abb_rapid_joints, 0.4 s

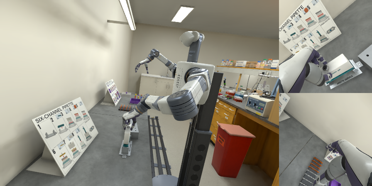R joints 82 103 -51 129 -86 80 -151, 376 -409 462, 0 0 -100, 100 0 0, 96, tips 15 -12 123, 21 106 124, 4 106 125, -13 107 122, -28 104 102. L joints 65 59 -97 129 24 -68 84, 445 188 143, -1 -2 -100, -100 5 1, 15, tips 15 -26 124, 15 -65 125, 7 -45 63, -10 -43 56, -22 -42 51. Torso joints 805. Base. Camera 434 1026 565, -4 -98 -22, -99 2 12
T_ROB_R: MoveAbsJ [82.1,102.8,-50.8,128.9,-86.1,80.5,-150.9], vmax, fine, tool0;
T_ROB_R: g_MoveTo 96.0;
T_ROB_R: Set_thumb [14.9,-12.0,123.1];
T_ROB_R: Set_index [21.1,105.6,124.2];
T_ROB_R: Set_middle [3.9,106.3,125.3];
T_ROB_R: Set_ring [-12.6,106.7,121.6];
T_ROB_R: Set_little [-28.2,104.4,102.2];
T_ROB_L: MoveAbsJ [65.0,58.6,-97.2,128.9,24.3,-67.8,83.7], vmax, fine, tool0;
T_ROB_L: g_MoveTo 14.5;
T_ROB_L: Set_thumb [14.9,-25.5,124.2];
T_ROB_L: Set_index [14.9,-65.3,125.3];
T_ROB_L: Set_middle [6.8,-44.8,62.7];
T_ROB_L: Set_ring [-10.5,-42.5,55.9];
T_ROB_L: Set_little [-22.1,-41.8,50.7];
Set_torso [805.0];
Set_base [0.0,0.0,0.0];

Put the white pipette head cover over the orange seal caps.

T_ROB_L: MoveAbsJ [64.1,58.4,-97.4,128.3,23.3,-67.3,84.0], vmax, fine, tool0;
T_ROB_L: g_MoveTo 0.1;
T_ROB_L: Set_thumb [15.9,-39.7,120.2];
T_ROB_L: Set_index [17.0,-51.6,121.2];
T_ROB_L: Set_middle [6.8,-45.0,63.4];
T_ROB_L: Set_ring [-10.2,-42.3,56.2];
T_ROB_L: Set_little [-21.7,-41.8,50.5];
